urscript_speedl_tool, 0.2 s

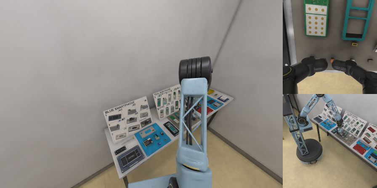R 441 783 613, 5 100 4, 84 -7 54, 7, tips 0 -17 158, 30 125 157, 0 14 160, -30 125 157. Base. Camera 1635, 0 56 83, 100 0 0

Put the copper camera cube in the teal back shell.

speedl(in_tool([-0.018, 0.023, 0.012, 0.00, 0.00, 0.00]), a=5)
rq_move(243)
set_thumb([0.000, 0.000, 0.000])
set_index([0.000, -0.006, 0.003])
set_middle([0.000, 0.000, 0.000])
set_ring([0.000, -0.006, 0.003])
set_base([0.000, 0.000, 0.00])
